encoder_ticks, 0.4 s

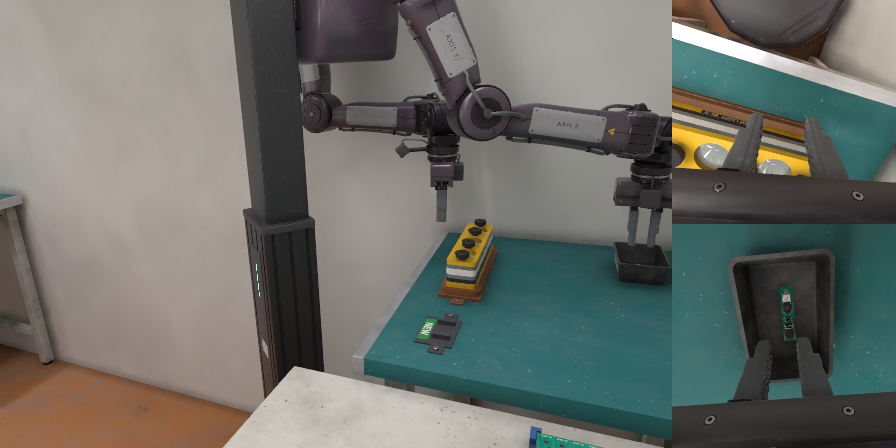R joints 18 11 19 63 -29 -82 -36, 517 -386 77, 1 0 -100, 68 -74 0, 22. L joints -1 -4 -53 90 -51 -94 -112, 233 -114 111, 0 0 -100, 59 81 0, 36. Torso joints 902. Base. Camera -402 -1006 446, 37 88 -31, 91 -41 -5
2253,2169,2267,2765,1724,1114,1640,22,2041,2005,1440,3069,1470,980,778,36,902,0,0,2048

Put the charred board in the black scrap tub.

2162,2096,2372,2966,1653,1006,1631,50,2042,2004,1440,3068,1470,980,777,36,902,0,0,2048
